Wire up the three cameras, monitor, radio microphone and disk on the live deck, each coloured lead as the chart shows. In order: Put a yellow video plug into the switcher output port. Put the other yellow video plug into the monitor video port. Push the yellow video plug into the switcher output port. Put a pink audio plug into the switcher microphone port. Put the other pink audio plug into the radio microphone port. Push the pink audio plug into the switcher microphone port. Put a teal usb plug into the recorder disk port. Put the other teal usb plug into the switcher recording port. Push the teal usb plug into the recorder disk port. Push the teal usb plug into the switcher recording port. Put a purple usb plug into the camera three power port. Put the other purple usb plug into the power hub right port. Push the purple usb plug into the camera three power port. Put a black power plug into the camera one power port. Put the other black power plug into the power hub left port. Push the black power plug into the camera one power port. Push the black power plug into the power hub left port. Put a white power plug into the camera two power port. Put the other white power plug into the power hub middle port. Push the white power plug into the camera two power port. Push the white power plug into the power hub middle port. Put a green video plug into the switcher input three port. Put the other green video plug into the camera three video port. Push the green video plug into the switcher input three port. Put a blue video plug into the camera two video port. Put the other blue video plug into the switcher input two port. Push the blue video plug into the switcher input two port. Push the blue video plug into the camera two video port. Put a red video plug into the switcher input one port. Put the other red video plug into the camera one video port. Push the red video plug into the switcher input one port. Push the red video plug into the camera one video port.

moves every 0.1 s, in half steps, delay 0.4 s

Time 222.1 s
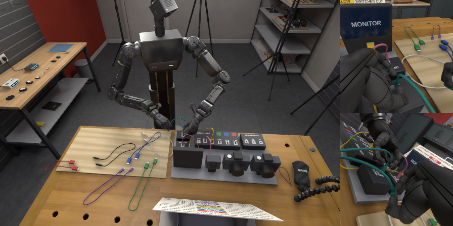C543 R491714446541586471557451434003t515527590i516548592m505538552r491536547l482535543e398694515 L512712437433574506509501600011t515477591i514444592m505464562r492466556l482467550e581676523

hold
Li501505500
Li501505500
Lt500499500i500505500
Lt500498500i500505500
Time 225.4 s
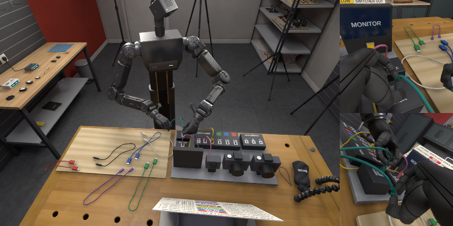C543 R491714446541586471557451434003t515527590i516548592m505538552r491536547l482535543e398694515 L512711437433574506509500600000t515470591i517457592m506462553r492464547l482465543e581676522

L498516500t500491496i501509495
L498518500t500490495i501510494
L500518502t500488495
Li502511494
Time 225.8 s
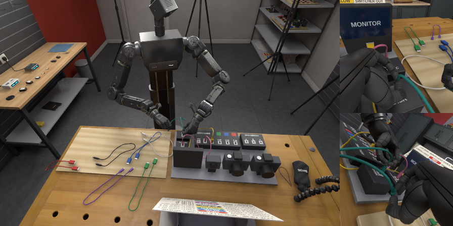C543 R491714446541586471557451434003t515527590i516548592m505538552r491536547l482535543e398694515 L512712436433574506509500600000t516470590i517457591m506462553r492464547l482465543e581676522

hold
hold
L500504504i502510494
L500494504t500492497i501506497m500501502r500500501l500500501
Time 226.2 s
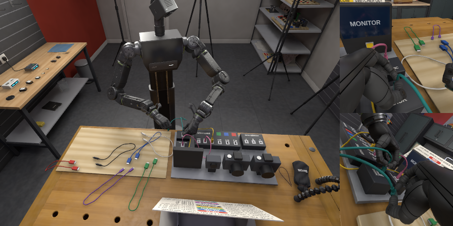C543 R491714446541586471557450434003t515527590i516548592m505538552r491536547l482535543e398694515 L511713436433574506509501600000t516470589i516457591m506462553r492464547l482465543e580676522

Lt499500500i499496500m500502506r500501503l500501502
L500494502t499505501i499490501m500501506r500501505l501502506
Lt499506501i498489501m500501507r500501504l500501504
Lt499506501i498492501m500500505
